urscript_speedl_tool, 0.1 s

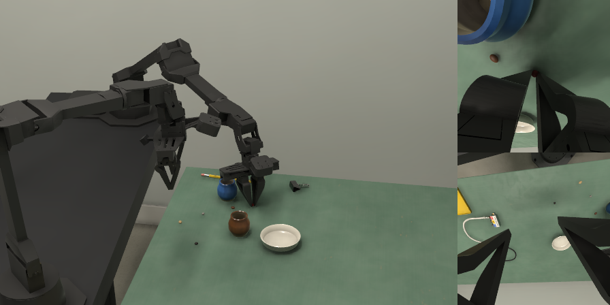R -136 841 1425, 6 100 -3, 3 3 100, 66. L 43 1057 1656, 9 97 -22, 93 0 36, 7. Camera 1071, -1 48 88, 100 2 0

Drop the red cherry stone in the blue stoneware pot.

speedl(in_tool([0.000, 0.000, 0.000, 0.00, 0.00, 0.00]), a=5) # right
rq_move(0) # right
speedl(in_tool([0.007, -0.002, -0.044, 0.03, 0.14, 0.00]), a=5) # left
rq_move(255) # left
